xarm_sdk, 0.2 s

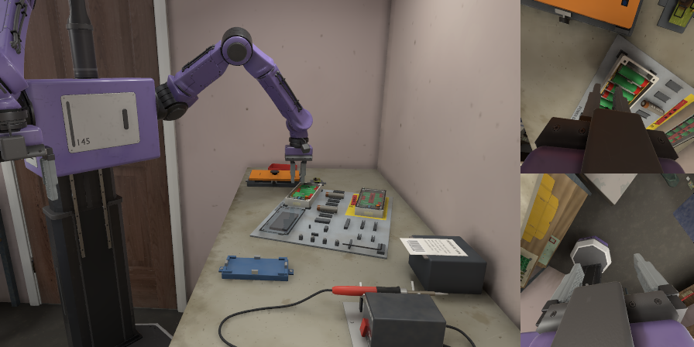R 415 -280 229, 0 0 -100, 0 -100 0, 94. L 343 586 63, 0 0 -100, 73 68 0, 25. Base. Camera 1125 -410 439, -67 69 -27, 72 70 -1
right.set_servo_cartesian([415.1, -280.0, 229.3, 180.0, 0.0, 0.0])
right.set_gripper_position(850)
left.set_servo_cartesian([342.6, 586.1, 63.2, -179.9, -0.3, 133.2])
left.set_gripper_position(227)
base.move(0.0, 0.0, 0.0)

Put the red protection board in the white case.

right.set_servo_cartesian([415.1, -280.0, 229.1, 180.0, 0.0, 0.0])
left.set_servo_cartesian([346.3, 589.0, 62.9, -179.9, -0.3, 132.5])
